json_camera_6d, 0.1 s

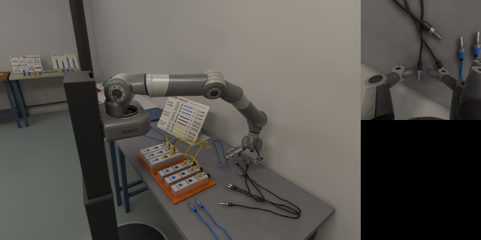R 405 249 1224, -4 91 41, -94 -18 30, 24, tips 0 -25 158, 30 124 158, 0 23 160, -30 125 157. Base. Camera 1619, 3 -91 -41
{"arm": {"position": [0.405, 0.249, 1.224], "rotation": [-0.349, 0.375, -0.859, -0.936, -0.180, 0.301], "gripper": 0.024, "thumb": [0.000, -0.025, 0.158], "index": [0.030, 0.124, 0.158], "middle": [0.000, 0.023, 0.160], "ring": [-0.030, 0.125, 0.157]}, "base": [0.000, 0.000, 0.000]}

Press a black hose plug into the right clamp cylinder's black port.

{"arm": {"position": [0.403, 0.273, 1.225], "rotation": [-0.381, 0.368, -0.848, -0.923, -0.201, 0.328], "gripper": 0.024, "thumb": [0.000, -0.025, 0.158], "index": [0.030, 0.126, 0.155], "middle": [0.000, 0.023, 0.160], "ring": [-0.030, 0.125, 0.157]}, "base": [0.000, 0.000, 0.000]}
